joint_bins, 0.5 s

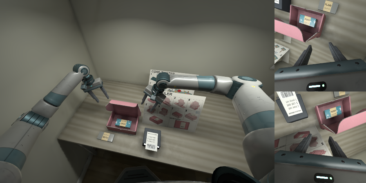R joints 72 41 -88 115 -107 72 -63, 540 -115 207, 7 25 -97, 66 72 23, 70. L joints 50 33 -44 89 69 -102 49, 636 213 208, -7 -25 -97, -16 96 -23, 70. Torso joints 883. Base. Camera 137 -8 807, 68 -6 -74, -9 -100 0

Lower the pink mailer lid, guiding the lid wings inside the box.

122 102 128 118 116 131 164 140 117 118 125 150 119 127 171 139 128 128 128 128
